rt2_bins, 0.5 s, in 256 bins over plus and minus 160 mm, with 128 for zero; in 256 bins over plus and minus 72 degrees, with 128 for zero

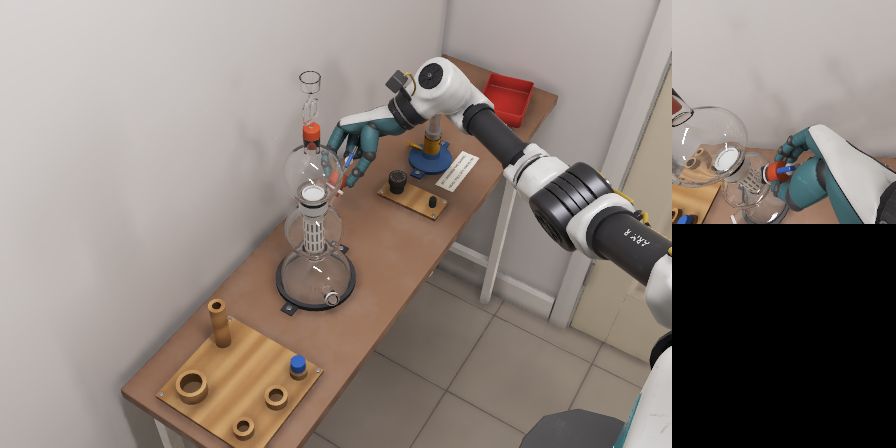R 601 -415 972, 2 70 -71, 98 -16 -13, 21, tips 14 27 124, 25 62 126, 6 62 125, -10 43 56, -22 42 51. Base. Camera 136 396 1872, 34 -58 -74, -86 -50 0

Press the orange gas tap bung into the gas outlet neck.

0 128 136 122 128 128 128 240 128 128 128 128 128 128 128 128 128 128 128 128 128 128 128 128 128 128
